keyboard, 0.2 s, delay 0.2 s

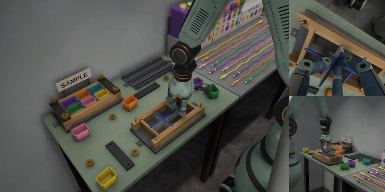R 101 628 623, -2 100 2, -77 0 -64, 0, tips 0 -11 145, 5 4 145, -4 4 146. Base. Camera 1496, -3 67 74, 100 5 0

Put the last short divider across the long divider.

> f6 z38
